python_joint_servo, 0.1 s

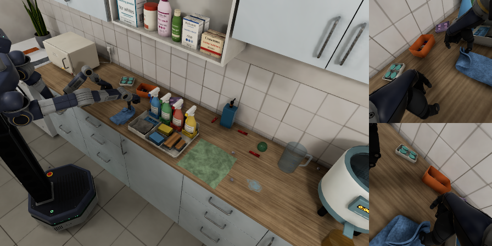R joints -5 89 -135 33 -33 28 156, 693 42 51, 4 4 -100, 74 67 5, 43, tips 15 5 123, 15 83 125, 7 43 73, -10 40 65, -21 39 59. L joints -21 31 31 97 -6 -93 3, 539 185 75, -8 -23 -97, -98 -18 13, 28, tips 15 -17 124, 15 -76 125, 7 -43 74, -10 -40 66, -21 -39 60. Torso joints 634. Base. Camera 422 -1304 1197, 34 63 -70, 91 -41 7
right.servo_j([-0.083, 1.562, -2.364, 0.584, -0.579, 0.486, 2.715])
right.gripper.move(0.043)
right.move_thumb(0.015, 0.005, 0.123)
right.move_index(0.015, 0.083, 0.125)
right.move_middle(0.007, 0.043, 0.073)
right.move_ring(-0.010, 0.040, 0.065)
right.move_little(-0.021, 0.039, 0.059)
left.servo_j([-0.361, 0.549, 0.537, 1.687, -0.101, -1.630, 0.047])
left.gripper.move(0.028)
left.move_thumb(0.015, -0.017, 0.124)
left.move_index(0.015, -0.076, 0.125)
left.move_middle(0.007, -0.043, 0.074)
left.move_ring(-0.010, -0.040, 0.066)
left.move_little(-0.021, -0.039, 0.060)
torso.move(0.634)
base.move(0.000, 0.000, 0.000)

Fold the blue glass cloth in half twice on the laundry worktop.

right.servo_j([-0.050, 1.647, -2.387, 0.690, -0.584, 0.476, 2.766])
right.gripper.move(0.040)
right.move_thumb(0.015, 0.009, 0.124)
right.move_middle(0.007, 0.044, 0.075)
right.move_ring(-0.010, 0.040, 0.066)
left.servo_j([-0.361, 0.548, 0.537, 1.686, -0.101, -1.629, 0.047])
left.move_index(0.015, -0.077, 0.125)
left.move_little(-0.021, -0.040, 0.059)
